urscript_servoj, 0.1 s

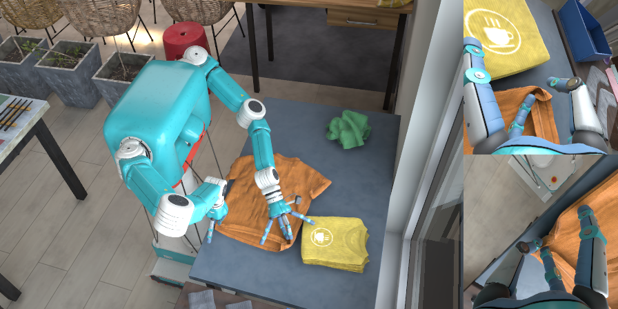R joints 96 61 -116 136 80 -54 91, 278 -230 23, -11 0 -99, 99 0 -11, 0, tips 0 -5 125, 75 0 122, 0 6 128, -85 0 117. L joints 72 -7 -68 49 -143 31 33, 550 -238 51, 52 -65 -56, 36 -43 83, 30, tips 0 22 123, 96 0 108, 0 -22 123, -96 0 109. Torso joints 412. Base. Camera 765 -1001 1369, -30 60 -74, 94 32 -12
servoj([1.6700, 1.0624, -2.0321, 2.3730, 1.3945, -0.9471, 1.5908]) # right
rq_move(255) # right
set_thumb([0.000, -0.005, 0.125]) # right
set_index([0.075, 0.000, 0.122]) # right
set_middle([0.000, 0.006, 0.128]) # right
set_ring([-0.085, 0.000, 0.117]) # right
servoj([1.2634, -0.1266, -1.1887, 0.8485, -2.5020, 0.5451, 0.5772]) # left
rq_move(193) # left
set_thumb([0.000, 0.022, 0.123]) # left
set_index([0.096, 0.000, 0.108]) # left
set_middle([0.000, -0.022, 0.123]) # left
set_ring([-0.096, 0.000, 0.109]) # left
set_torso([0.412])
set_base([0.000, 0.000, 0.0000])

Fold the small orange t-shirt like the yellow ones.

servoj([1.6698, 1.0620, -2.0318, 2.3730, 1.3948, -0.9472, 1.5916]) # right
set_thumb([0.000, 0.029, 0.094]) # right
set_middle([0.000, -0.046, 0.075]) # right
set_ring([-0.085, 0.000, 0.118]) # right
servoj([1.2634, -0.1266, -1.1887, 0.8483, -2.5006, 0.5448, 0.5756]) # left
rq_move(194) # left
set_thumb([0.000, 0.021, 0.123]) # left
set_index([0.096, 0.000, 0.109]) # left
set_middle([0.000, -0.023, 0.123]) # left
